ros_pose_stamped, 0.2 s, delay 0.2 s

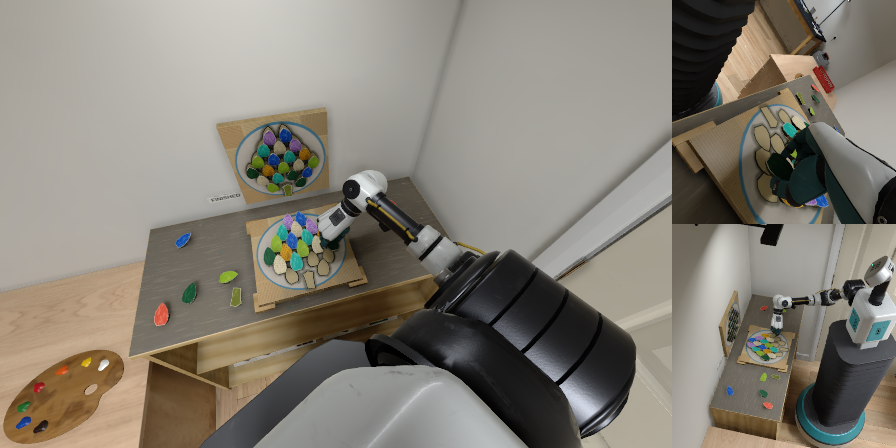R 400 -335 79, 19 -5 -98, 12 99 -3, 17, tips 15 25 124, 15 70 125, 7 43 68, -10 41 60, -22 40 54. Base. Head -40 52. Camera 48 -54 746, 47 -39 -79, -64 -77 0
pose: {position: {x: 0.4003, y: -0.3353, z: 0.0791}, orientation: {x: 0.060, y: 0.994, z: -0.021, w: 0.094}}
gripper: {position: 0.0165}
thumb: {thumb_x: 0.0151, thumb_y: 0.0253, thumb_z: 0.1240}
index: {index_x: 0.0152, index_y: 0.0704, index_z: 0.1250}
middle: {middle_x: 0.0068, middle_y: 0.0433, middle_z: 0.0682}
ring: {ring_x: -0.0096, ring_y: 0.0412, ring_z: 0.0605}
little: {little_x: -0.0216, little_y: 0.0402, little_z: 0.0544}
base: {forward: 0.0000, left: 0.0000, turn_left: 0.000}
head: {pan: -0.699, tilt: 0.907}

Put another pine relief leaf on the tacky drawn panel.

pose: {position: {x: 0.4166, y: -0.2693, z: 0.0668}, orientation: {x: 0.072, y: 0.993, z: -0.022, w: 0.094}}
gripper: {position: 0.0016}
thumb: {thumb_x: 0.0150, thumb_y: 0.0291, thumb_z: 0.1233}
index: {index_x: 0.0152, index_y: 0.0674, index_z: 0.1245}
middle: {middle_x: 0.0067, middle_y: 0.0434, middle_z: 0.0688}
ring: {ring_x: -0.0096, ring_y: 0.0413, ring_z: 0.0604}
little: {little_x: -0.0214, little_y: 0.0403, little_z: 0.0543}
base: {forward: 0.0000, left: -0.0001, turn_left: 0.000}
head: {pan: -0.698, tilt: 0.906}
